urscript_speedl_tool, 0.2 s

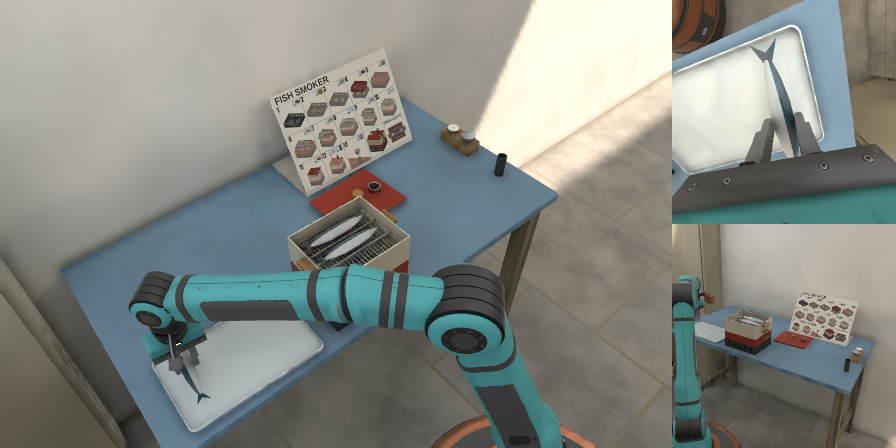R -354 1052 626, 0 100 0, -85 0 -52, 30. Base. Camera 1933, -2 72 70, 100 3 0

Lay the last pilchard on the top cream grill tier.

speedl(in_tool([-0.010, -0.177, -0.157, 0.00, 0.00, 0.66]), a=5)
rq_move(190)
set_base([0.000, 0.000, 0.00])
